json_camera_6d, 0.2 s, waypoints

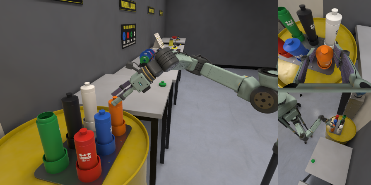R -89 23 692, -78 58 24, -1 -38 92, 54. Base. Camera 452, 0 -92 -39
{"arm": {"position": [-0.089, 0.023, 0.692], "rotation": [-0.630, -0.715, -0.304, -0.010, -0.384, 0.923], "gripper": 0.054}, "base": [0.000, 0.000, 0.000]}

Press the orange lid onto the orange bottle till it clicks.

{"arm": {"position": [-0.090, 0.025, 0.694], "rotation": [-0.660, -0.690, -0.298, -0.009, -0.389, 0.921], "gripper": 0.064}, "base": [0.000, 0.000, 0.000]}
